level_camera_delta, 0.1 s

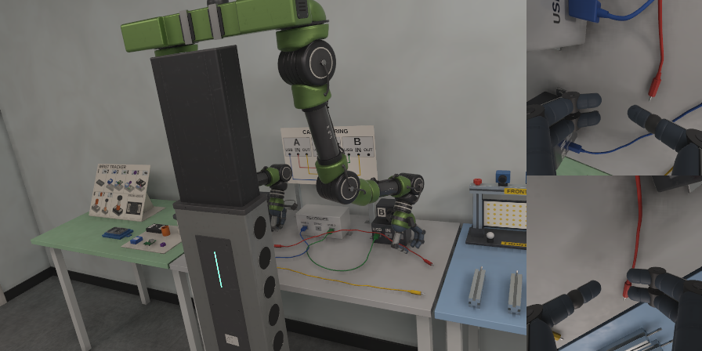R 409 784 1414, 18 98 -8, 86 -12 49, 29, tips 0 -24 130, 12 22 131, -12 22 131. L -48 760 1707, -6 97 25, -35 21 -91, 29, tips 0 24 130, 12 -22 131, -12 -22 130. Base. Camera 1576, -4 29 95, 99 15 0

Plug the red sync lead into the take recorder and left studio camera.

R557497475494505502501t500500500i500501500m500499500 L502520479491493504500t500500500i500500500m500500500 B500500500
